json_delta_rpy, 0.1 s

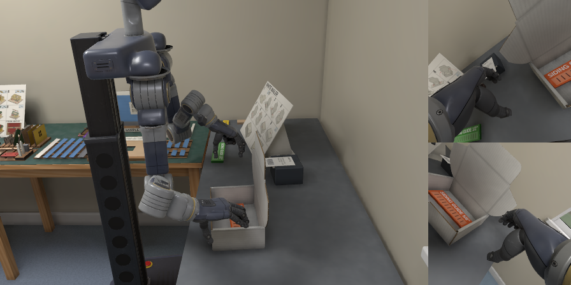R 260 -453 136, 32 11 -94, 89 29 34, 83, tips 15 -2 124, 21 96 125, 4 96 125, -12 96 122, -27 93 108. L 321 -21 153, 2 -1 -100, -100 4 -2, 77, tips 15 -1 125, 24 -93 126, 6 -93 126, -10 -40 66, -21 -39 59. Base. Camera 190 -1266 749, 6 91 -40, 100 -9 -5

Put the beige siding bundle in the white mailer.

{"left": {"position": {"x": 14.3, "y": 20.5, "z": 2.5}, "rotation": {"roll": -0.1, "pitch": -0.5, "yaw": 2.2}, "grip": 0.98}}
